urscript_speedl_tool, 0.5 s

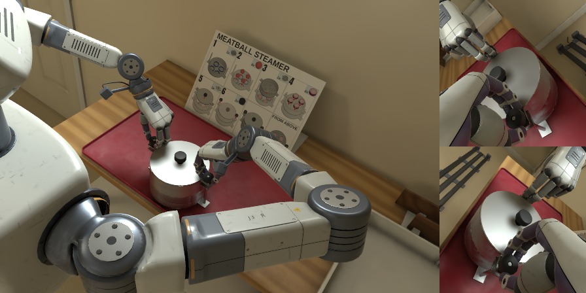R 71 821 696, 0 100 0, -77 0 64, 22, tips 15 27 124, 24 64 125, 6 64 124, -10 43 56, -22 42 51. L -89 823 814, 0 100 0, -77 0 63, 22, tips 15 -27 124, 23 -63 124, 7 -64 125, -10 -43 56, -22 -42 51. Base. Camera 952, 9 71 70, 99 -12 0

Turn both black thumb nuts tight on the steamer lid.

speedl(in_tool([0.001, -0.001, 0.000, 0.01, 0.01, 0.91]), a=5) # right
rq_move(236) # right
set_thumb([0.000, 0.000, 0.000]) # right
set_index([0.000, 0.000, 0.000]) # right
set_middle([0.000, 0.000, 0.000]) # right
set_ring([0.000, 0.000, 0.000]) # right
set_little([0.000, 0.000, 0.000]) # right
speedl(in_tool([0.001, 0.000, 0.001, -0.01, 0.00, 0.92]), a=5) # left
rq_move(237) # left
set_thumb([0.000, 0.000, 0.000]) # left
set_index([0.000, 0.000, 0.000]) # left
set_middle([0.000, 0.000, 0.000]) # left
set_ring([0.000, 0.000, 0.000]) # left
set_little([0.000, 0.000, 0.000]) # left
set_base([0.000, 0.000, 0.000])
